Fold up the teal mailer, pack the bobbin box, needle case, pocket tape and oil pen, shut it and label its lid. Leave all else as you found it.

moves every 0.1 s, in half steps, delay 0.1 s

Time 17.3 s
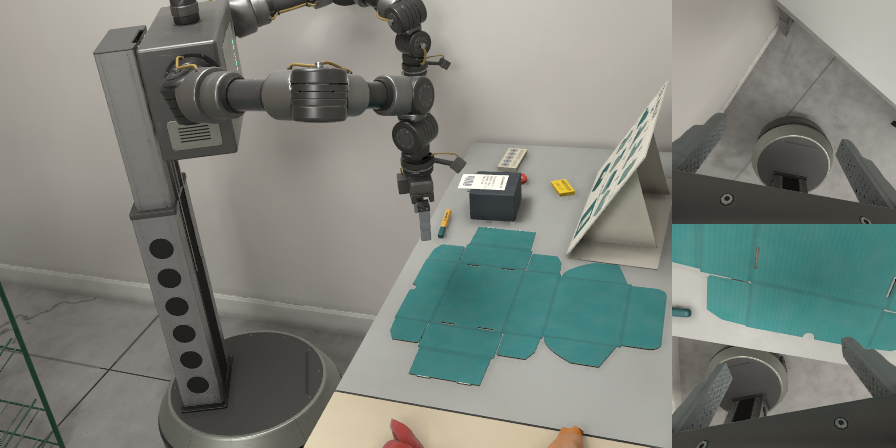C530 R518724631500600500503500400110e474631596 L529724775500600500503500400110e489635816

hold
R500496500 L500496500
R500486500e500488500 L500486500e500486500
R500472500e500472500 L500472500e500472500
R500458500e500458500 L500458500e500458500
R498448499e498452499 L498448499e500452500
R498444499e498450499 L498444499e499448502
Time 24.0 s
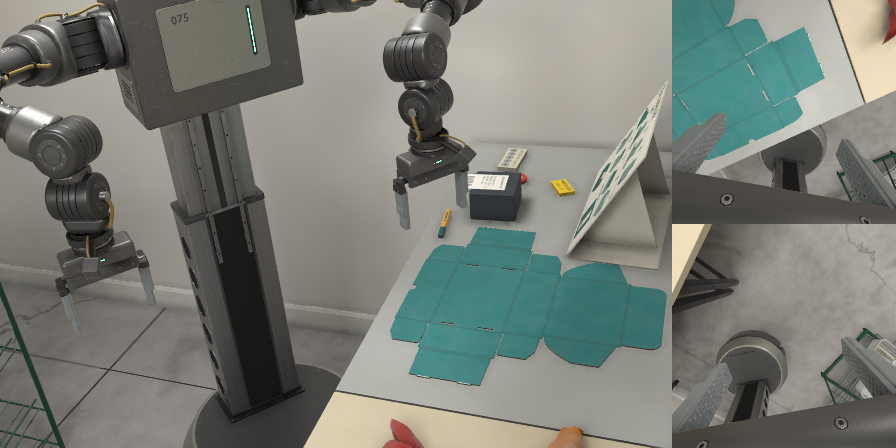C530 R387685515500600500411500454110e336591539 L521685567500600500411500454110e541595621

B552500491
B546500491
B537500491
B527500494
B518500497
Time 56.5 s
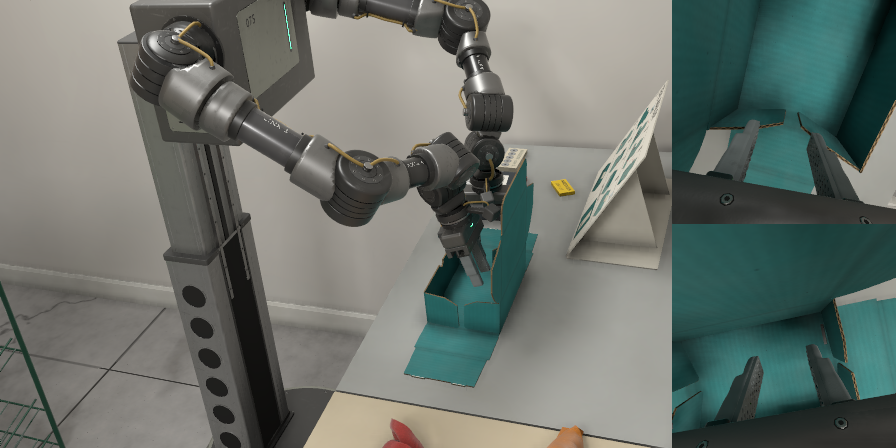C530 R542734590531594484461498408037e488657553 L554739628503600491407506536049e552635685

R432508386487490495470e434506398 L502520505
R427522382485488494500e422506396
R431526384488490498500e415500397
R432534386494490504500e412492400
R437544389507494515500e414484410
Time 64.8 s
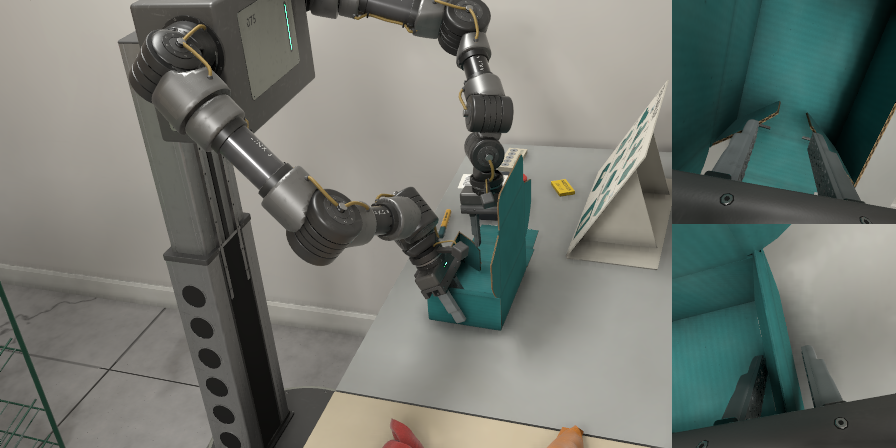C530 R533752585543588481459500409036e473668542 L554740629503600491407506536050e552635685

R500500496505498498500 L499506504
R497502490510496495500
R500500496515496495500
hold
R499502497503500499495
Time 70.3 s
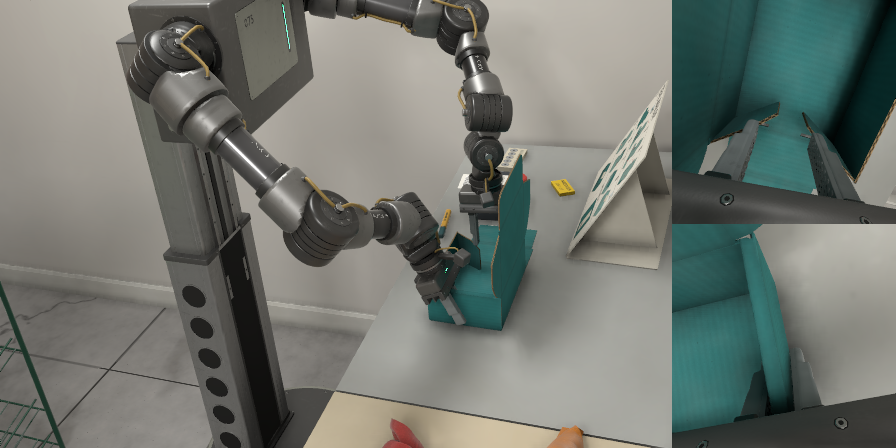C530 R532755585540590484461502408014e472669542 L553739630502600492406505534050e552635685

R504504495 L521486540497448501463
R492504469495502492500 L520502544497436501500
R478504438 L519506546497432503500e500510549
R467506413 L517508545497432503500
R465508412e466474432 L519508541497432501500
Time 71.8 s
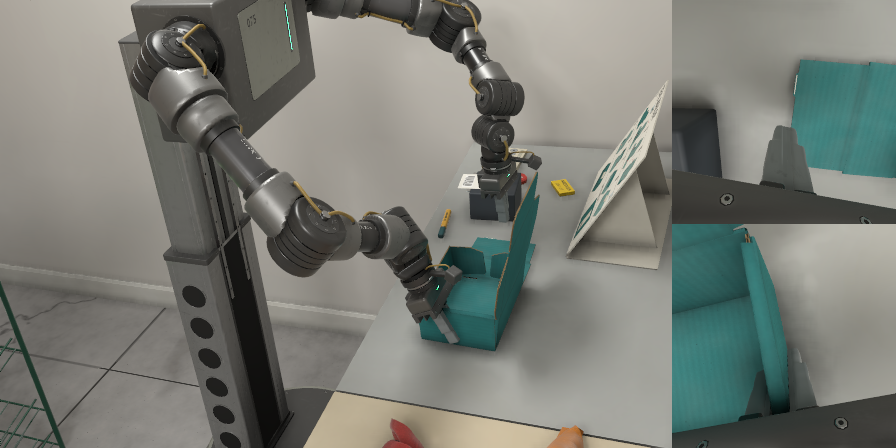C530 R527754569541590482459501409009e466665529 L567746661509600495450500414000e550644715

hold
hold
hold
hold
hold
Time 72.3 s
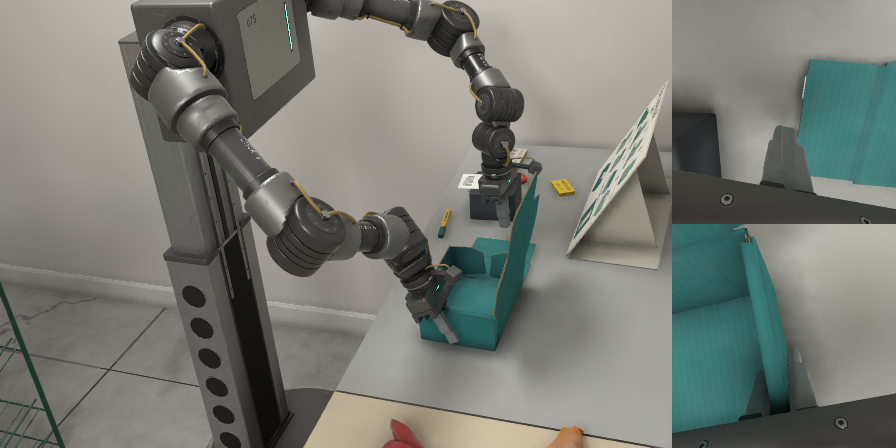C530 R527754569541590482459501409009e466664529 L567749662509599495450500414000e549645715

L503502497
hold
L502502494
hold
hold
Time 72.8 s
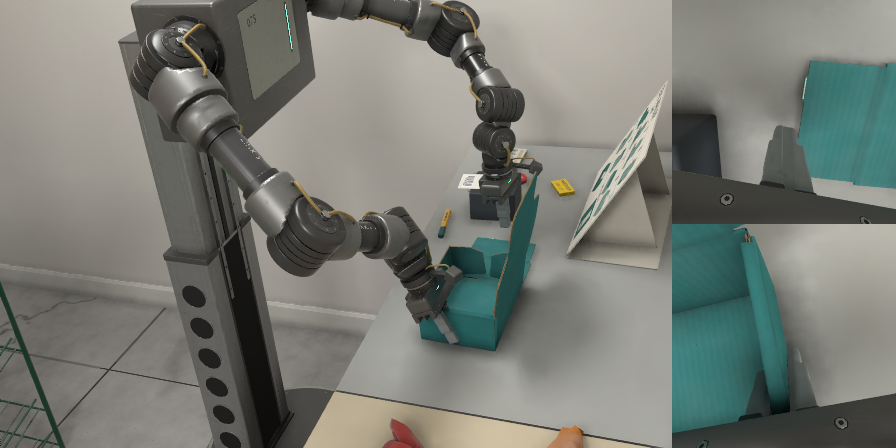C530 R527754569541590482459501409009e466664529 L567749662509599495450500414000e549645715

hold
L520524493507502509500
L537546486512506519500
L532546482512504519500
L513530483508502514500
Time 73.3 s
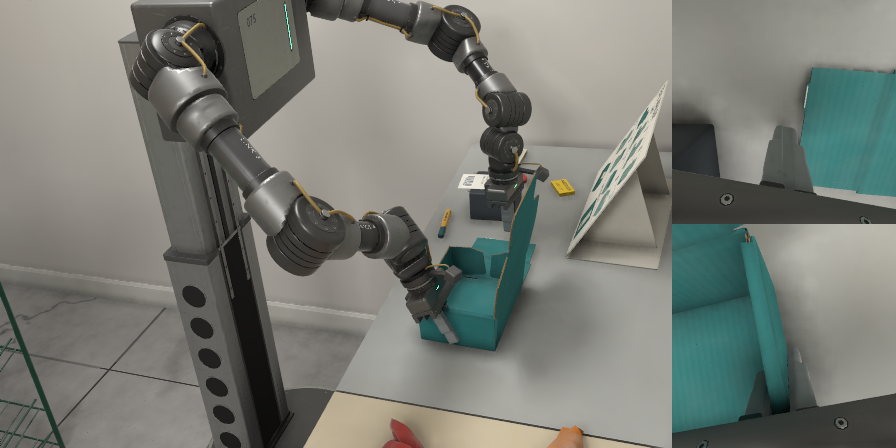C530 R527754569541590482459501409009e466664529 L571753661503600498448500415000e549647707

L499514487
L496506488
L497504486501500498500
L495502485500500496500
L496500488494500487500
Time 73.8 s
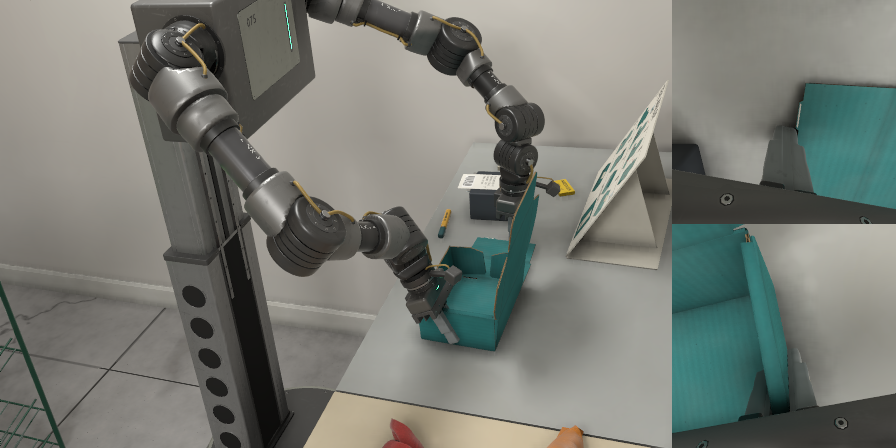C530 R527754569541590482459501409009e466664529 L571757658497600501447500415000e547650697

L498498489484500479500
L496494488465498468500
L495490485451494460500e479510646
L492484486450486457500e468516635
L491480484456480464500e463520604
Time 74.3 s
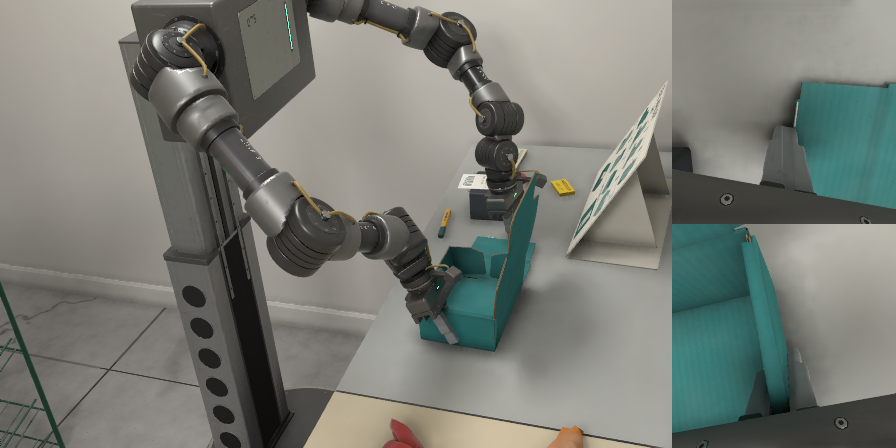C530 R526754569541590482459501409009e466664529 L571757657518597484449496414000e546651716

L489476485465480480500e471514570
L487470484474486496500
L486466480481494506500
L488466476486498508500
L489478479
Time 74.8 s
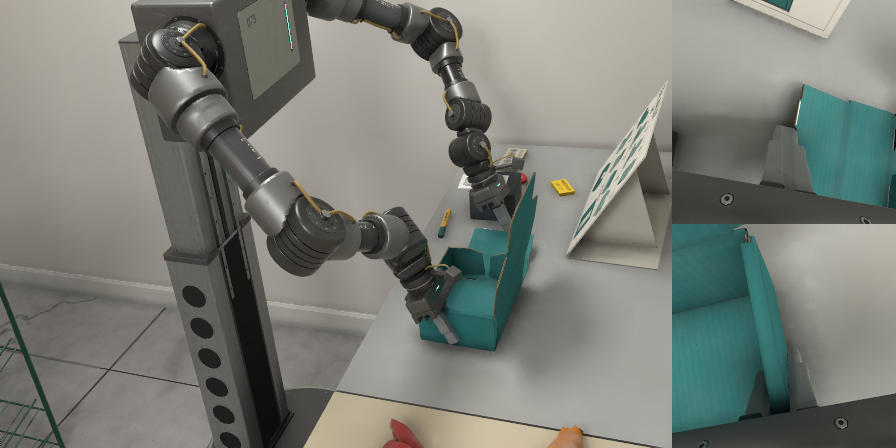C530 R526754569541589482459500409009e466664529 L570750656536587465459480411000e541652732

L493490485495502502500
hold
hold
hold
L495500492
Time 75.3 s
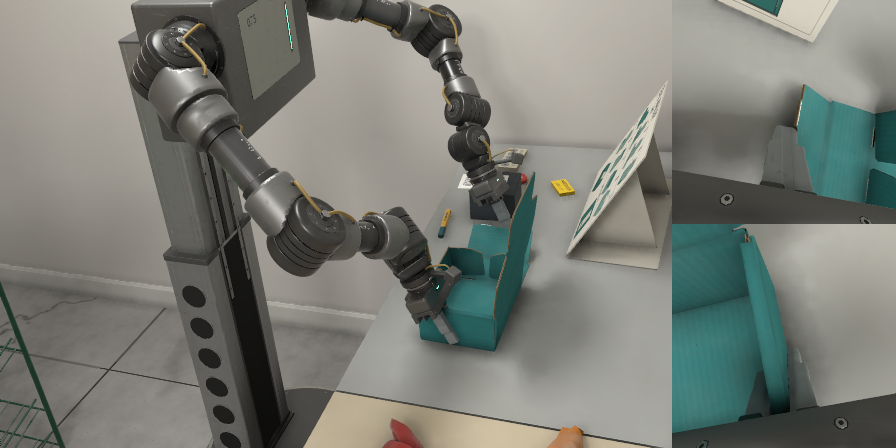C530 R526754569541589482459500409009e466664529 L569747654534586461460476412000e541651734

L487490484499500502500
L476478472497498503500
L474476462494500504500
L475482458492500505500
L480492458489500507500
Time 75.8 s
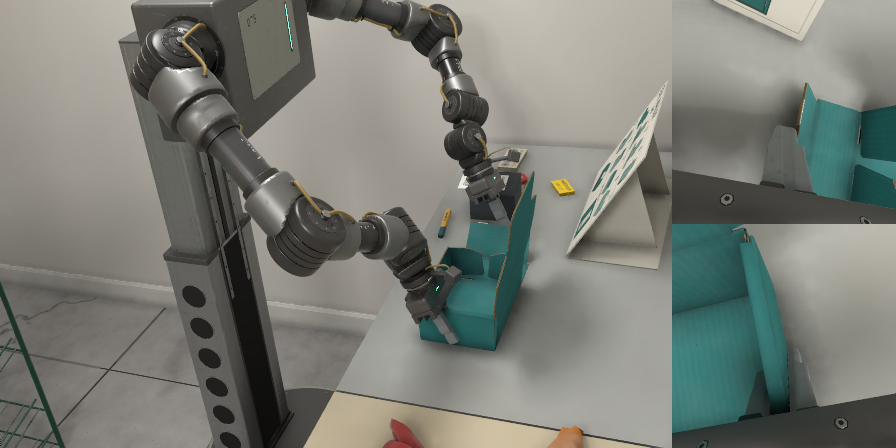C530 R526754569541589482460500408009e466664529 L566744650534585460461474412000e541651733

L480502456489500507500
L484514462492502503500e500514478
L489522468495502502500
L490532477495502502500
L493546485496502505500
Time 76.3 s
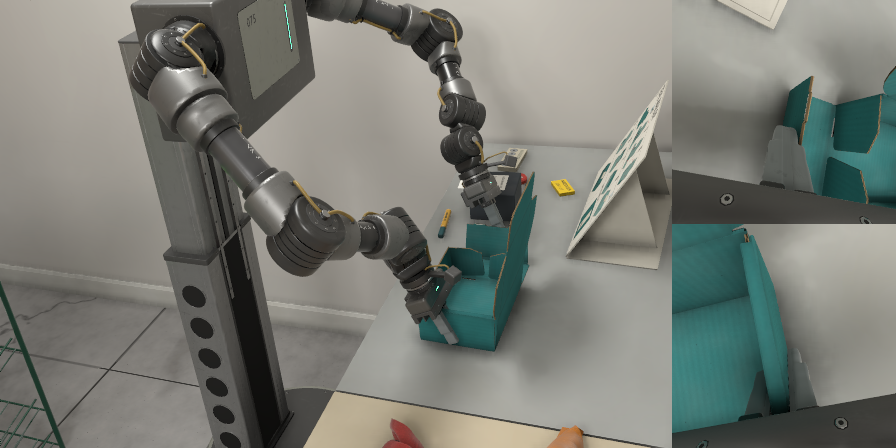C530 R526754569541589482459500409009e466664529 L562743642532583454462467414000e541653730

L495530485497500503500
L496490481500500500500
L490466475506500496500
L488454465515500495500
L484452458523500491500
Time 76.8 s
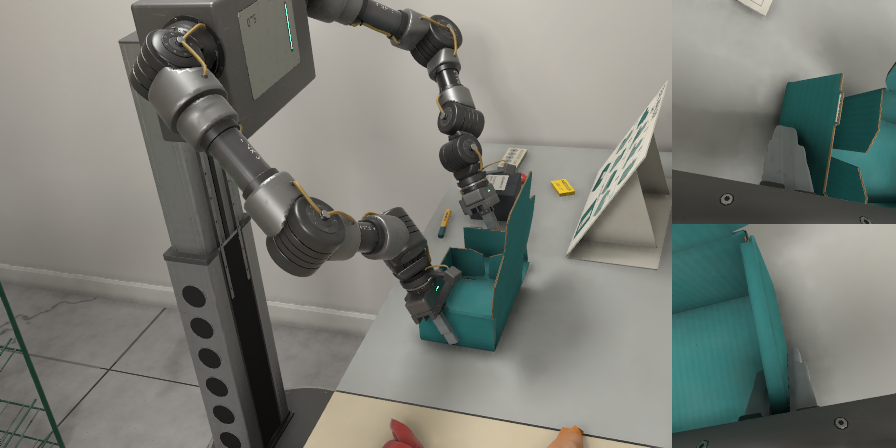C530 R526754569541589482459500409009e466664529 L560745639531583453462466414000e540656728

L481454450526500488500e529482419
L478458447526502488500e524486402
L476464444526502488520e518492391
L481472450523500491500
L484482458518500492540
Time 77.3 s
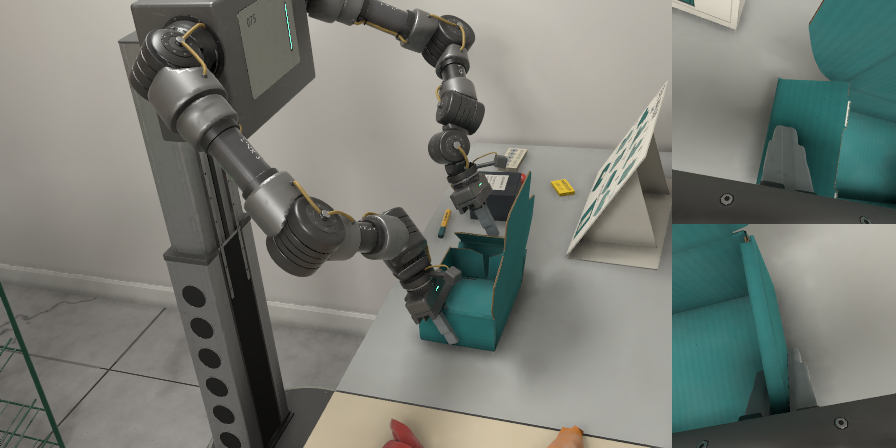C530 R526754569541589482460501409009e466664529 L556735629538587469459486410000e546652710

L489490466515500493535
L491496469515500493540
L490502470
L490510470505500498524
L491518473
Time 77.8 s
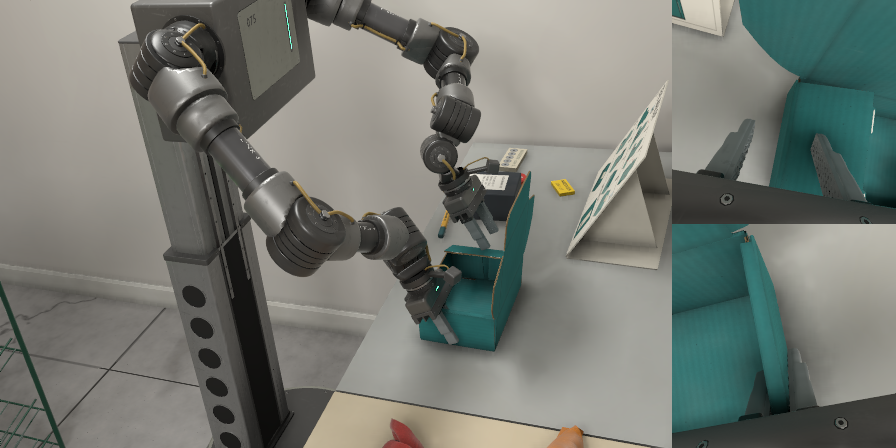C530 R526754569541589482459501409009e466664529 L552732621543588480459500409061e545654691

L492524476500500500494
L493534478
L494544481500500500484e488512481
L498554489
L501556496502500501488
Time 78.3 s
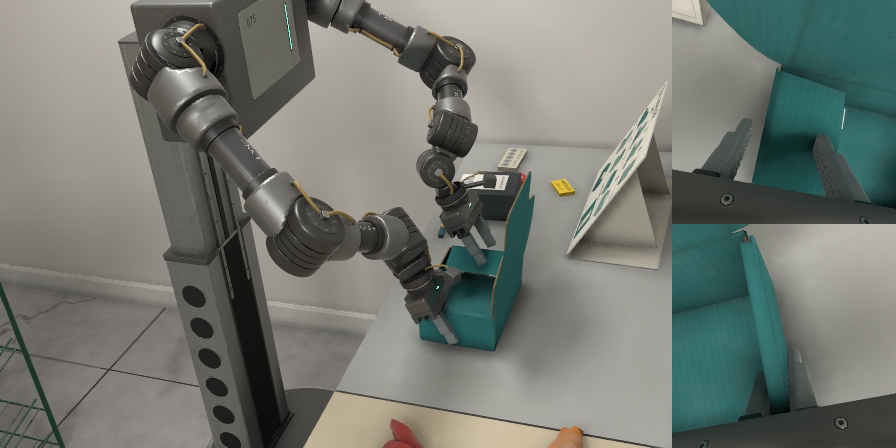C530 R526754569541590482459501409009e466664529 L550738615543588481459500409058e542657686

L505556504
L504550506500500500488
L505542508
L502532505
L504520501
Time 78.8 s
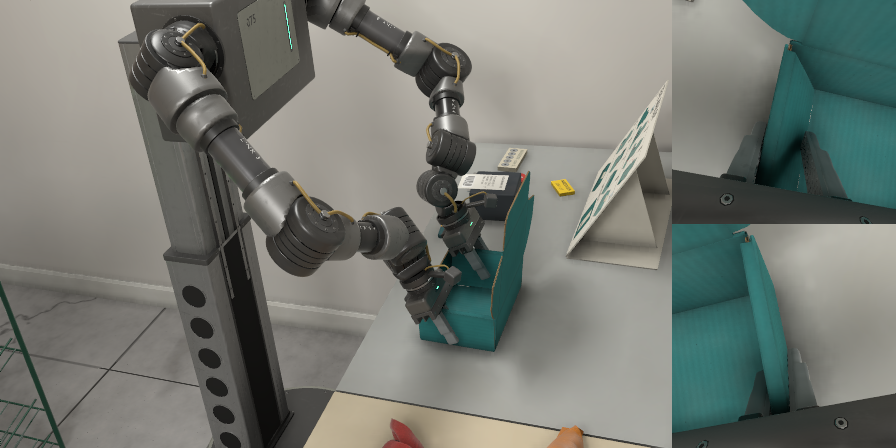C530 R526754569541589482459500409009e466664529 L550750616543588481459500409035e539660686

hold
hold
hold
L504502506502500501473
L505502510501500503500e506494507
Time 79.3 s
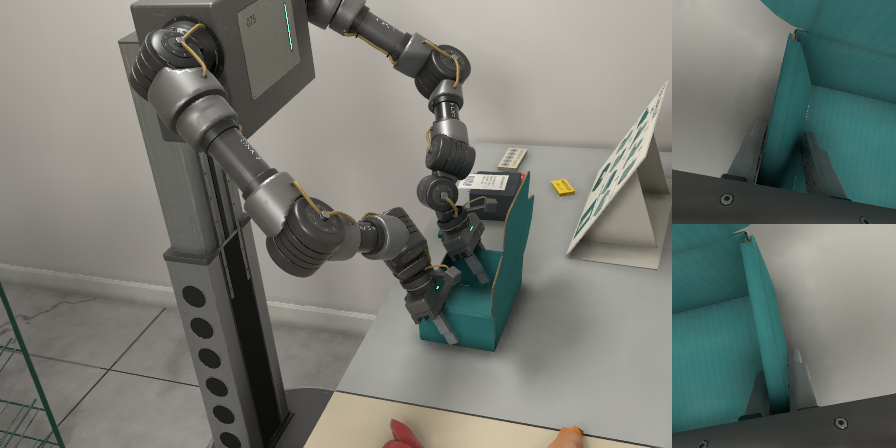C530 R526754569541589482459500409009e466664529 L550752616543588481459500409035e539661686

L506502513497500503500e510492514
L507502511494500504500
L505504510490502505500
L502504505487504506500
L501506503
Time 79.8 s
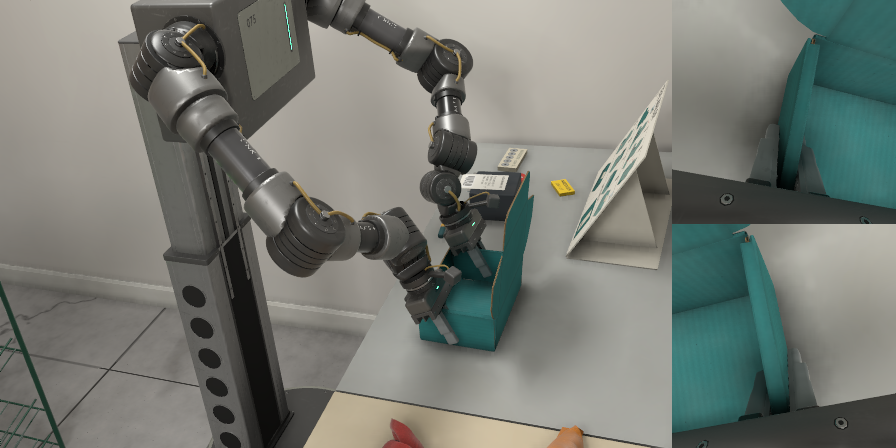C530 R526754569541589482459500409009e466664529 L551751619541588476459494409012e541659691

L503508503497502501500
L503512503507500498495
L503518503510500495504
L503524503510498495500
L501528503509498499504
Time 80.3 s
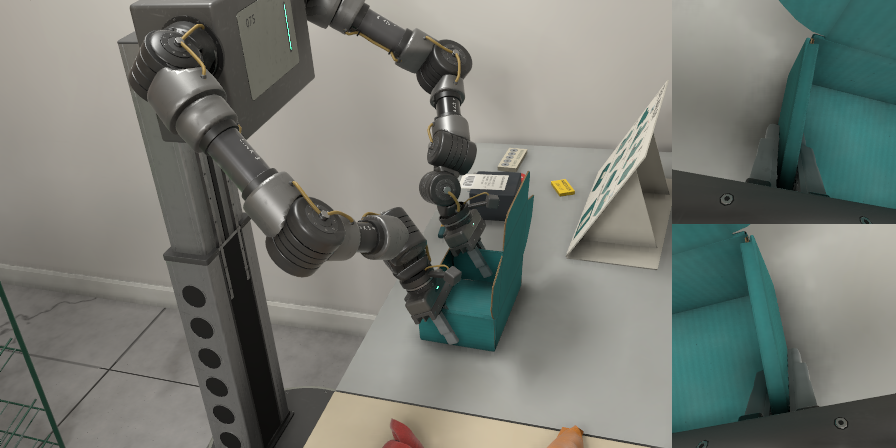C530 R526754569541589482459500409009e466664529 L551752619543588479459497409011e541660690

L502528501
L502526501504500501500
L502528501
L503526499
L503528499499500497500
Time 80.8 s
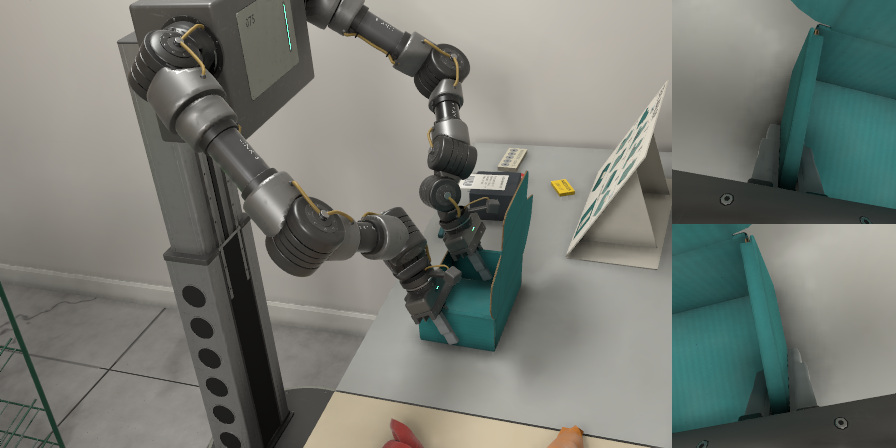C530 R526754569541589482459501409009e466664529 L551754619541589482460500408010e539661688

L504530500
L504530500
Le494506493
L504530500
hold
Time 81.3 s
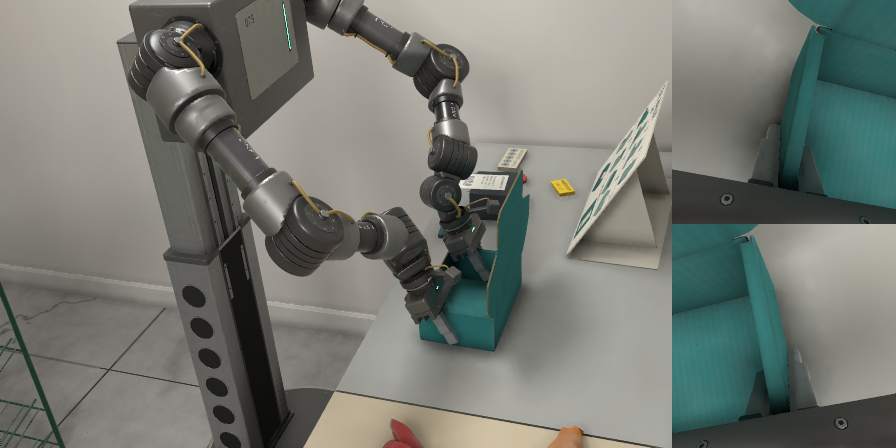C530 R526754569541589482459501409009e466664529 L551754619541589482460500408009e539661688

hold
hold
L503530497e479532516
Le463554535
Le451568545
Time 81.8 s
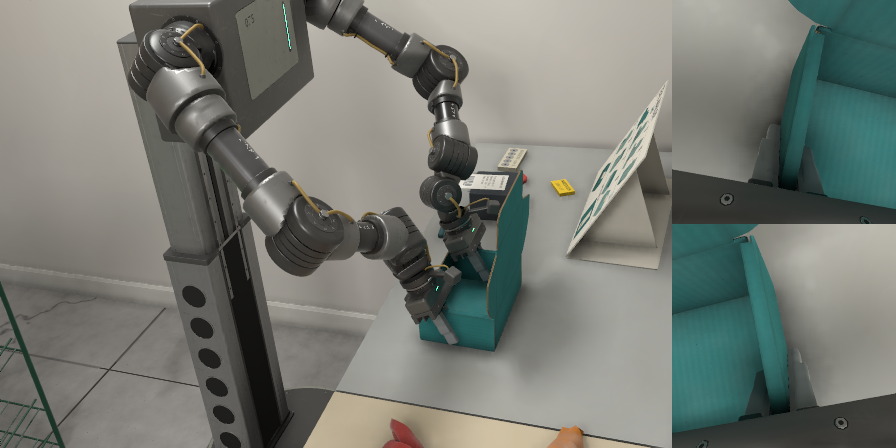C530 R526754569541589482459501409009e466664529 L551754619541590482460500408009e539662688

Le447566544
Le442564540
Le440560535
Le437556530
Le440550524
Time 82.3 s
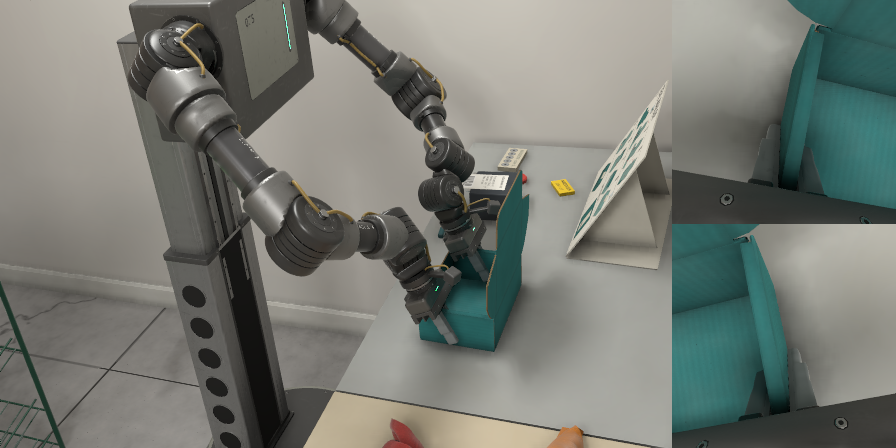C530 R526754569541590482459501409009e466664529 L551754619540590482459500409009e526677698

Le440546518
Le441540514
Le441536508
Le441532503
Le441530499
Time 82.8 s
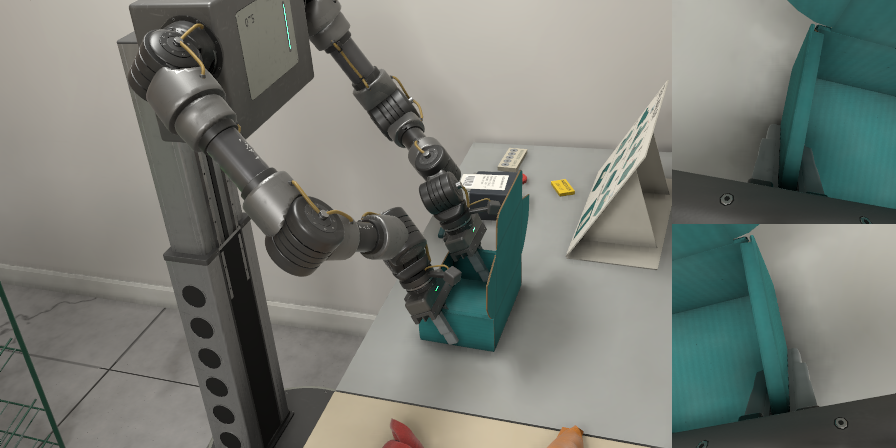C530 R526754569541590482459500409009e466664529 L551754619540590482459500409009e511688701

L504528500e450524496
Le473514498
hold
hold
L504526500
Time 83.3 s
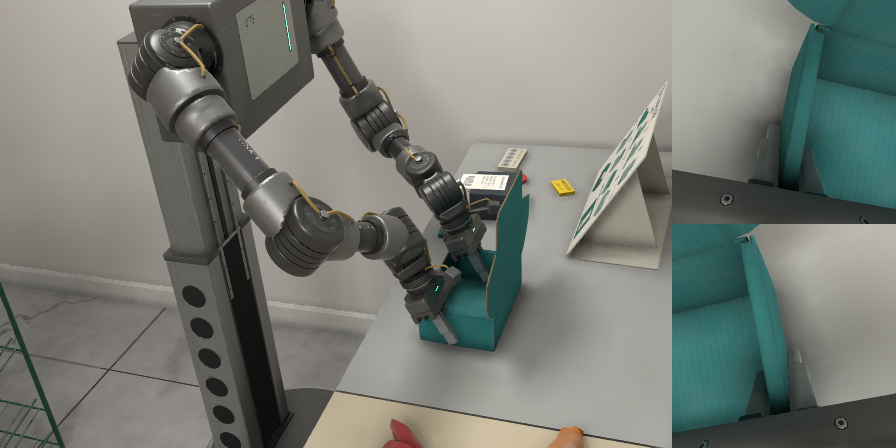C530 R526754569541590482459500409009e466664529 L551754619540590482459500409010e500694700

R500514496 L504518500
R500512496496500494519 L504510500498498495518
R500510496 L504508500
hold
hold
R499508497 L504506500
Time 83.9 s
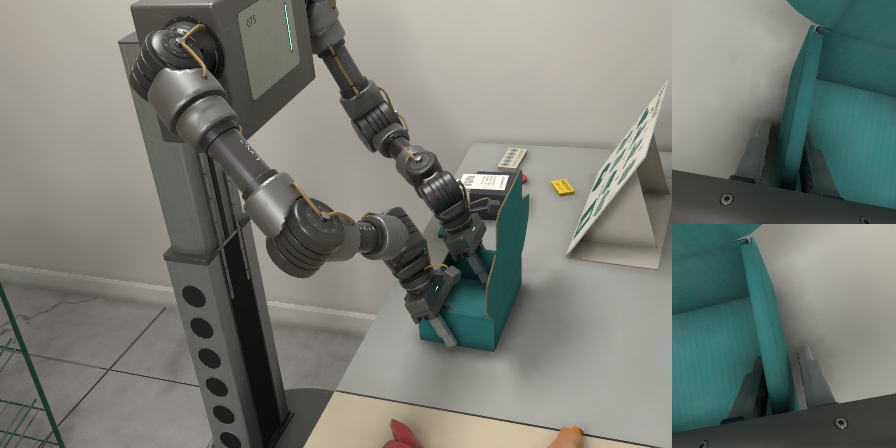C530 R526754569541589482459500409028e466665529 L551754619541590481459500409028e500694701

R499486497 L503484499500498496500
R499460497e497486484 L503458499
R501428498e501480481 L503426497
R500408500499492497500e504472478 L502408505496496499500
R499412497500462504500 L508404529489478496500
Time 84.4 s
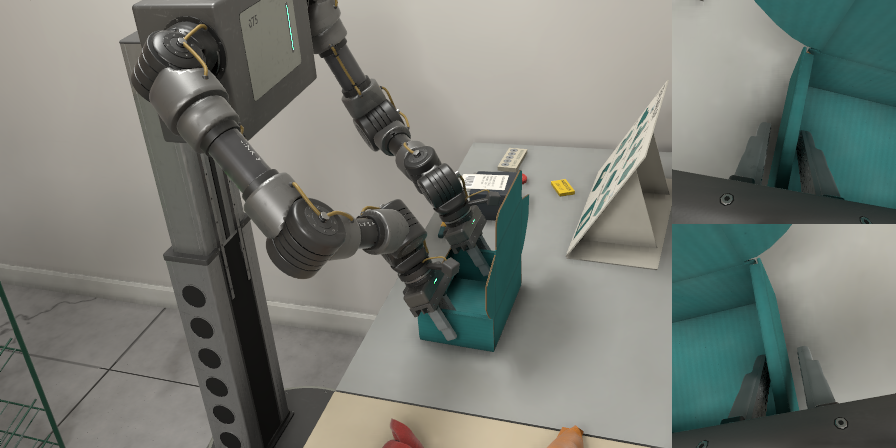C530 R526747568543589481459500409028e466663527 L552747619542589482460500408028e501693702

R495426490502428511540 L520414561481458495500
R488448481503406514540 L533438594479450499500
R481466471504398512540 L538462615482452502540
R474484462506396507540 L539482628487458506540
R472492455506394500529 L538490630489462507540
